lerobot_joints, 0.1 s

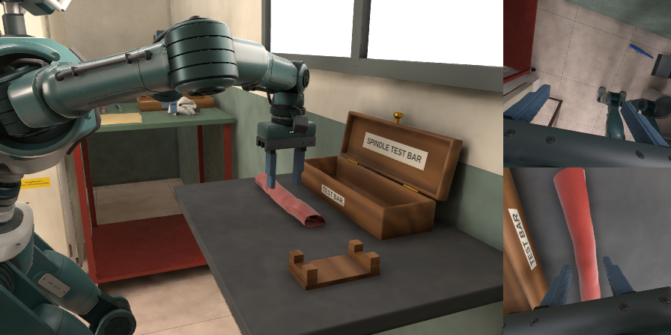R joints 109 45 -113 92 -75 81 -49, 496 -242 52, -3 1 -100, -100 -3 3, 50. L joints 86 -21 68 103 89 111 99, 408 408 122, 0 0 -100, 0 -100 0, 110. Torso joints 344. Base. Camera 112 -974 328, 37 88 -29, 92 -39 -1
{"right_j1.pos": 108.7, "right_j2.pos": 44.7, "right_j3.pos": -112.9, "right_j4.pos": 91.8, "right_j5.pos": -75.2, "right_j6.pos": 81.3, "right_j7.pos": -48.9, "right_grip.pos": 45, "left_j1.pos": 85.9, "left_j2.pos": -21.4, "left_j3.pos": 68.3, "left_j4.pos": 103.2, "left_j5.pos": 89.1, "left_j6.pos": 110.5, "left_j7.pos": 98.8, "left_grip.pos": 100, "t1.pos": 343.7, "forward.pos": 0.0, "left.pos": 0.0, "turn_left.pos": 0.0}

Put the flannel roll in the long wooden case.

{"right_j1.pos": 109.6, "right_j2.pos": 45.8, "right_j3.pos": -113.6, "right_j4.pos": 95.1, "right_j5.pos": -77.3, "right_j6.pos": 79.9, "right_j7.pos": -40.7, "right_grip.pos": 45, "left_j1.pos": 85.9, "left_j2.pos": -21.4, "left_j3.pos": 68.4, "left_j4.pos": 103.2, "left_j5.pos": 89.2, "left_j6.pos": 110.5, "left_j7.pos": 98.8, "left_grip.pos": 100, "t1.pos": 343.8, "forward.pos": 0.0, "left.pos": 0.2, "turn_left.pos": 0.0}
